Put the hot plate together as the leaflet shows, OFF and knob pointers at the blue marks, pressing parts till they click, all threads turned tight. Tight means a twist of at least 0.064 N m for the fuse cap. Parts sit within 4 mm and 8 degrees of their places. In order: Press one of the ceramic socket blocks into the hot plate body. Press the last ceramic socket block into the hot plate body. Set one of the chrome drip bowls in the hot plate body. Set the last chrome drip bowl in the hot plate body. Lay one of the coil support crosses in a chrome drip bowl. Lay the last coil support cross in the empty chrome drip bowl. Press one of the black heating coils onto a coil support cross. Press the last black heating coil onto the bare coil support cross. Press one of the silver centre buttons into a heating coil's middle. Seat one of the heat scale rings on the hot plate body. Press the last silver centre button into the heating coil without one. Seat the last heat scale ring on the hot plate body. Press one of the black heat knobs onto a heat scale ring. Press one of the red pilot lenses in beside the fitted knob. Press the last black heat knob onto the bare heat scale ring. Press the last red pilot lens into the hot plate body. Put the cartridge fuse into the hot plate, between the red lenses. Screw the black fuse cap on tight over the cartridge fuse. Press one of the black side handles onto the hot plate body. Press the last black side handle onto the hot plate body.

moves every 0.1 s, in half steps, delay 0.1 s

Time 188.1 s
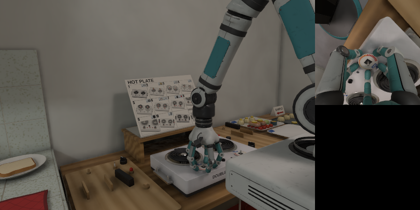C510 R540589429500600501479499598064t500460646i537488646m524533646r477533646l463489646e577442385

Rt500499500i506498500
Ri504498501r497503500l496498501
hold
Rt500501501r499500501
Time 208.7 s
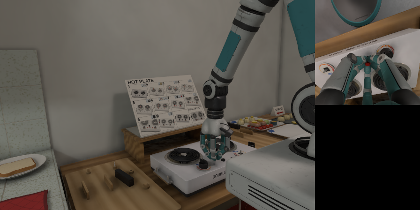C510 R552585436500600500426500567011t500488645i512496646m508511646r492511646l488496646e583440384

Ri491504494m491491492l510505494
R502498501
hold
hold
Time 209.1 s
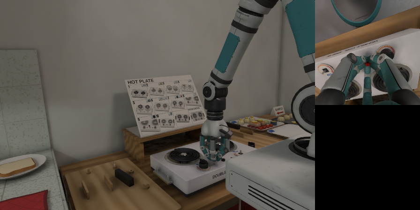C510 R552585436500600500426500567010t500488645i512496645m508511646r492511646l488496646e583440384

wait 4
R503502499
R502504497
R502506497
R504508498
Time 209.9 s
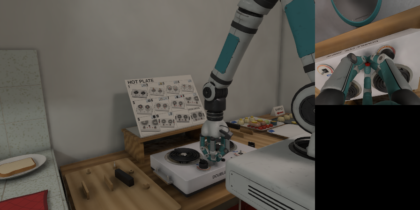C510 R552586435500600500426500567010t500488645i512496645m508511646r492511646l488496646e582440385

R503508499
R502508501
R503508499
R503508499i492503496r508492494
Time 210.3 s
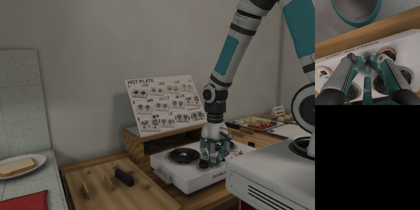C510 R552588435500600500426500567010t500488645i512496645m508511646r492511646l488496646e581441387

hold
hold
R502500497
hold
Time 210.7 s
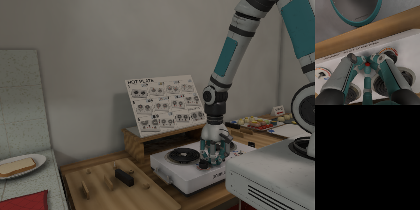C510 R552589435500600500426500567011t500488645i512496646m508511646r492511646l488497646e581441387

hold
Rt500503498i496502497m496495497r504496497l505502497
Rt500499500i499500500m500499500r500499500l501500500
Ri501500500m500501500r500501500l499500500
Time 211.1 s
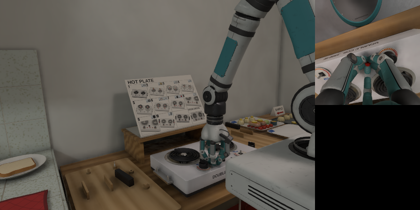C510 R552589435500600500426500567012t500487645i512496646m508512646r491512646l487496646e581441387

R503500499m500501500r500501500l499500500
Rt500499500i501500500r500501500
Ri501499500m500501500r499501500l499499500
R503500499t500498500i502499500m501502500r498502500l497499500
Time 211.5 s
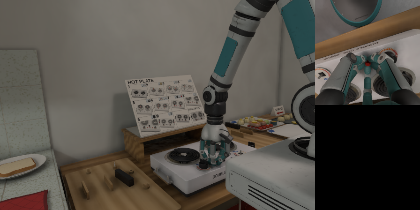C510 R552589435500600500426500567015t500486646i514496646m509513646r491513646l486496646e581441387

Rt500498500i503499500m501502499
Rm502502499r498502500l497499500
Ri501500500m501501500r499502500
Rm500499500l499500500
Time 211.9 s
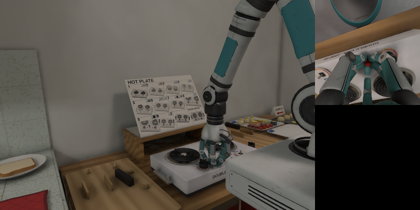C510 R552589435500600500426500567019t500484646i516495646m510515645r489515646l484495646e581441387

hold
Rm499499500r500500501
Rr500499500
Rl501500500
R503496499
R502488501
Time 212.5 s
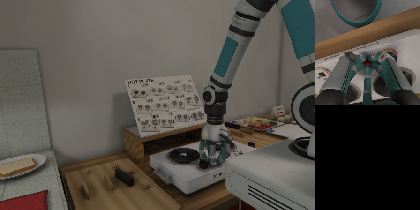C510 R552589435500600500426500567018t500484646i516495646m510514646r489515646l484495646e581441387

R502484501t500501501i498500501m499499501r501498501l501500501
R502482501t500503501i497501501m499497501r502497501l503501501
R502486501i496501501m498497501r503497501l504501501
Rt500505500i495502500m497496500r504496500l505501500
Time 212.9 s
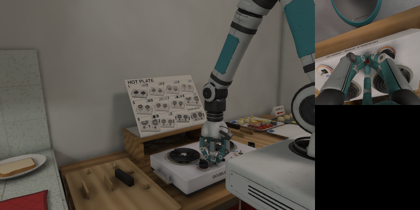C510 R552586436500600500426500567014t500486647i514496647m509512647r490513647l486496647e583440385

Rt500505500i494502500m497496500r504495500l506502500
Rt500505500i494502499m497495499r504495499l506502499
R503504499t500506500i492502501m497495500r504494499l507502500
R503508499t500506499i492502501m496494501r505493501l508502501
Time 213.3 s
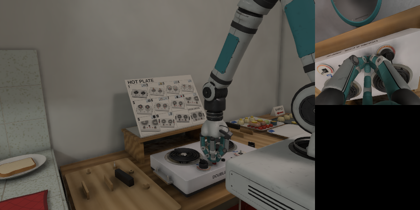C510 R552586436500600500426500567006t500490649i510497650m507510649r493510649l489497649e582440385

R501510498t500506499m495493501r505493501
R501512498t500507496i489503494m496493495r505493494l509503494
R504516498t500510494i485505491m493490490r507490490l512504490
hold
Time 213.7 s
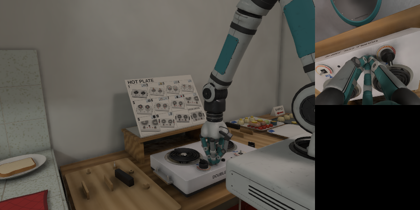C510 R552587436499600500426499567005t500491648i509497651m506509649r494509649l490497649e582441386

R504512498m494491492
Rt500508495i486504493m495491494l512503493
Rm494491494r507490493
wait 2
R509492505t500504498i493502497m497495497r504495497l506501497
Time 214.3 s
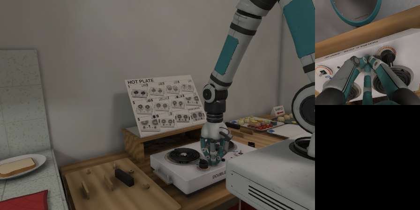C510 R552587436499600500426499567005t500491648i509497651m506509648r493509648l490497649e582441386

R519474516t500499500i500500499m501500500r500500501l499500500
R542474543500496500500i501499498r498501501
R566482566500492500500t500500499i501499497m501500500r500500499l500500499
R579490579500490500500t500498499i502499497m502502499r499501498l499499498
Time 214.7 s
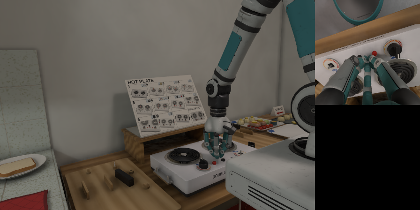C510 R560583444499600500424500565008t500489648i512497650m507510648r493511649l488497649e586440386

R581494582501488498500t500495499i504498497m503504499r498503498l496498498
R581496582501486498500t500492499i507497498m505507499r496506498l493497498
R580496581501486498500t500490499i509497499m506508499r494508499l491497499
R582496581501486498500t500489500i511496500m507509500r493509500l489496500
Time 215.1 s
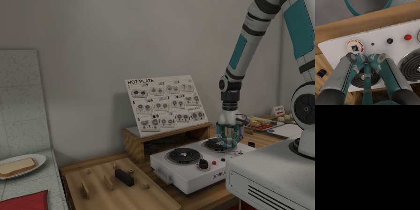C510 R578582463499600499418500557021t500481646i517494647m511515646r489515646l483495646e590443396

R582496581501486498500t500489500i511496500m507510500r493510500l489496500
R581496582501484498500t500491500i509497500m506508500r494507500l491497500
R580496581501484498500m503504500
R581498580501486498500
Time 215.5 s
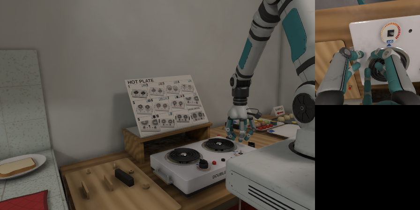C510 R596581481499600499412500547044t500470646i528491646m518525646r482524646l472491646e596449408

R581498580501486498500
R581498580503488499500
R577504578503488499500
R566522566501490498500
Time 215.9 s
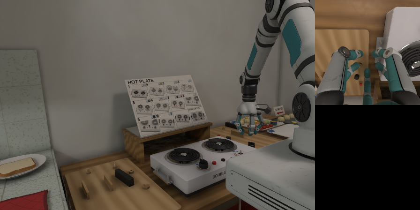C510 R614582499500600499407500538045t500469646i529490647m518525646r482525646l471491646e603458419

R550540550501494498500
R528546528502496501500
R511542509
R500530500
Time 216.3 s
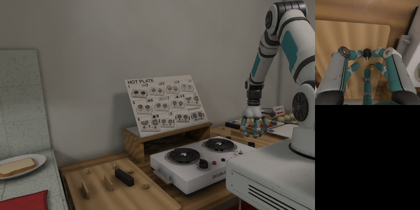C510 R621592507499600499406499535045t500469646i529490647m518525646r481525646l471491646e607467428

R499520497501500498500
R499508497
hold
hold
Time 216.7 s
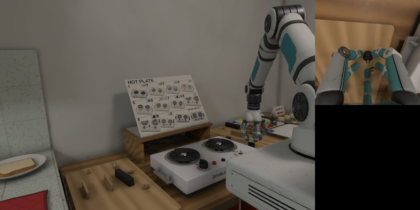C510 R621594507500600499406500535045t500469646i529490647m518525646r481525646l471491646e608468429

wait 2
R498498496
hold
R497498498
hold
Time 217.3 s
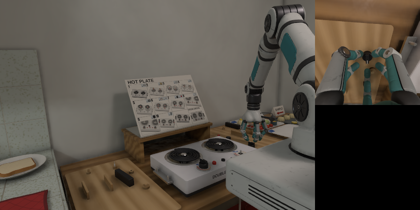C510 R620594507500600499406500535045t500469646i529490647m518525646r481525646l471491646e607468429

hold
hold
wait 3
R500520500
R498542503
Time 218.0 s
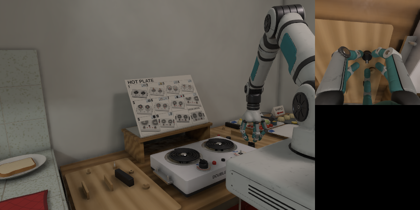C510 R620598507500600499406500535045t500469646i529490647m518525646r481525646l471491646e607469430

R498544503501502498500
R500532500
R501516498502500501500
hold
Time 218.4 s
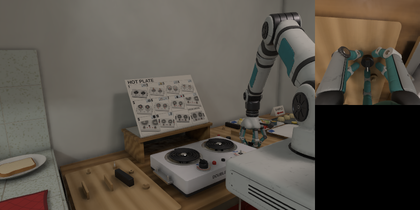C510 R620604508500600500406500535045t500469646i529490647m518525646r481525646l471491646e608473433

hold
Rt500501500i499501500m499499500r501499500l501500500
R499498497t500504500i495502500m498496500r503497500l504501500
hold
Rt500504500i495501500m497496500r503496500l504502500
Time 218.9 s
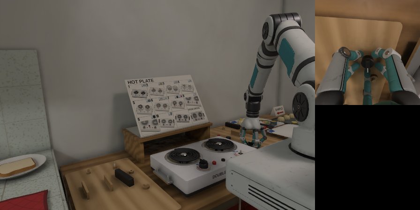C510 R620604508500600500406500535040t500472646i526492647m516522646r483523647l473491646e608473433

Rt500504500i495501500m497496500r503496500l504502500
Rt500504500i495501500m497496500r503496500l504502500
Rt500504500i495502500m497496500r503496500l505501500
Rt500504500i499501500m497496500r501500500l505501500
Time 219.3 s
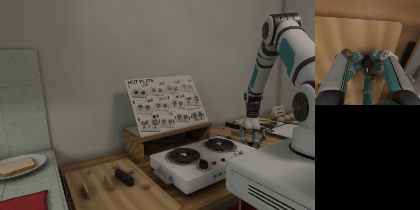C510 R620604508500600500406500535031t500476647i522493647m514518647r486519647l477493647e608473433

Rt500504498i492503496m496494497r505494497l507502497
Rt500514492i479507487m487483488r513482488l520506488
Rt500522486i468510477m481473477r520472478l531510478
Rt500524484i466511474m479472474r521471474l533511475
Rt500523485i466510475r521472475l532511476
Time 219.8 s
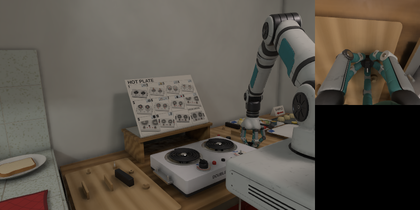C510 R620604508500600500406500535027t500478645i520494646m512517646r487518646l480493646e608473433

Rt500523486
Rm480473476r520472476
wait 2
R499472497
R494448490
